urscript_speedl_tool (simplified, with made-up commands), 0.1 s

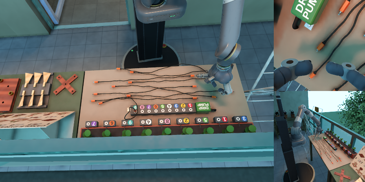R 386 919 422, 14 97 -20, -46 24 86, 22, tips 0 -24 157, 30 125 157, 0 21 160, -30 122 159. Base. Camera 1009, -6 91 41, 100 7 0

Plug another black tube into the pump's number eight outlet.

speedl(in_tool([-0.138, -0.031, 0.022, -0.18, -0.29, 0.56]), a=5)
rq_move(218)
set_thumb([0.000, 0.000, 0.000])
set_index([0.000, 0.000, 0.000])
set_middle([0.000, 0.000, 0.000])
set_ring([0.000, 0.000, 0.000])
set_base([0.000, 0.000, 0.00])
